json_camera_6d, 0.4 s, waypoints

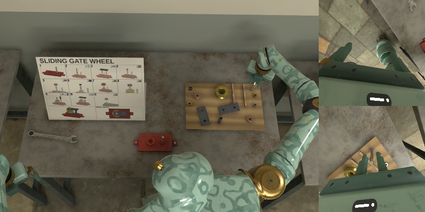R 420 -102 1518, 0 44 90, 89 42 -20, 26. L -438 255 1081, 0 44 90, 84 -48 24, 110. Base. Camera 2222, 0 -44 -90
{"right": {"position": [0.420, -0.102, 1.518], "rotation": [0.463, -0.796, 0.389, 0.886, 0.418, -0.198], "gripper": 0.026}, "left": {"position": [-0.438, 0.255, 1.081], "rotation": [-0.535, -0.756, 0.377, 0.845, -0.480, 0.236], "gripper": 0.110}, "base": [0.000, 0.000, 0.000]}

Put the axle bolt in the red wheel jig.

{"right": {"position": [0.419, -0.094, 1.532], "rotation": [0.468, -0.793, 0.390, 0.884, 0.422, -0.202], "gripper": 0.026}, "left": {"position": [-0.438, 0.255, 1.081], "rotation": [-0.536, -0.756, 0.376, 0.845, -0.481, 0.236], "gripper": 0.110}, "base": [0.000, 0.000, 0.000]}
